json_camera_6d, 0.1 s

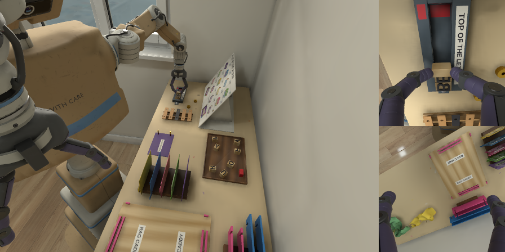R -189 101 294, -4 73 68, 61 -52 60, 126, tips 0 -74 146, 0 74 147. L -68 -221 1251, -5 81 58, 99 12 -8, 22, tips 0 20 145, 0 -19 146. Base. Camera 737, 4 -73 -68
{"right": {"position": [-0.189, 0.101, 0.294], "rotation": [-0.790, -0.439, 0.428, 0.611, -0.521, 0.596], "gripper": 0.126, "thumb": [0.000, -0.074, 0.146], "index": [0.000, 0.074, 0.147]}, "left": {"position": [-0.068, -0.221, 1.251], "rotation": [0.139, -0.572, 0.808, 0.989, 0.122, -0.083], "gripper": 0.022, "thumb": [0.000, 0.020, 0.145], "index": [0.000, -0.019, 0.146]}, "base": [0.000, 0.000, 0.000]}

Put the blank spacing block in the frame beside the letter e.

{"right": {"position": [-0.189, 0.101, 0.294], "rotation": [-0.790, -0.438, 0.428, 0.611, -0.522, 0.595], "gripper": 0.126, "thumb": [0.000, -0.074, 0.146], "index": [0.000, 0.074, 0.147]}, "left": {"position": [-0.066, -0.218, 1.253], "rotation": [0.135, -0.590, 0.796, 0.990, 0.120, -0.079], "gripper": 0.007, "thumb": [0.000, 0.007, 0.141], "index": [0.000, -0.001, 0.139]}, "base": [0.000, 0.000, 0.000]}
